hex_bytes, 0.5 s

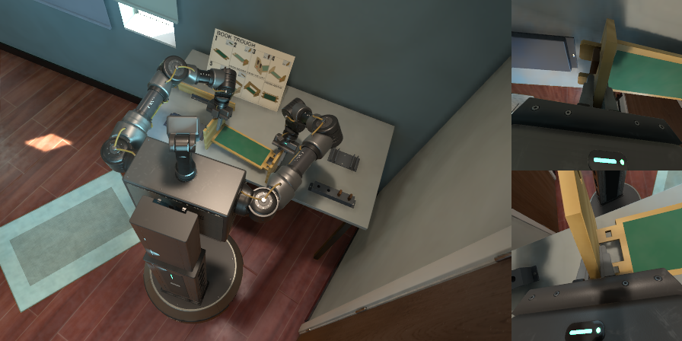R 254 1495 835, -30 80 -53, -87 0 49, 12. L -33 1478 997, -14 93 -35, 87 -6 -49, 12. Base. Camera 1569, 9 88 46, 99 -10 0

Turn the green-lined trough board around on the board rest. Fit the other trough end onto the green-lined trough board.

800800800800800800FEE800800800800800800FF7800800800
